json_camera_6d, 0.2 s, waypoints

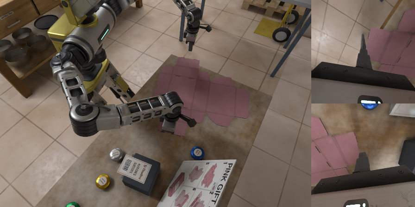R 65 115 859, 3 57 82, -27 80 -54, 0. L 206 -323 1161, 5 58 81, -30 79 -54, 0. Base. Camera 846, -2 -57 -82
{"right": {"position": [0.065, 0.115, 0.859], "rotation": [0.961, 0.212, -0.176, -0.274, 0.796, -0.539], "gripper": 0.000}, "left": {"position": [0.206, -0.323, 1.161], "rotation": [0.953, 0.213, -0.213, -0.297, 0.786, -0.542], "gripper": 0.000}, "base": [0.000, 0.000, 0.000]}

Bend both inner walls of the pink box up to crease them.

{"right": {"position": [0.065, 0.128, 0.875], "rotation": [0.966, 0.196, -0.167, -0.256, 0.800, -0.543], "gripper": 0.000}, "left": {"position": [0.208, -0.317, 1.177], "rotation": [0.964, 0.202, -0.172, -0.264, 0.802, -0.537], "gripper": 0.000}, "base": [0.000, 0.000, 0.000]}
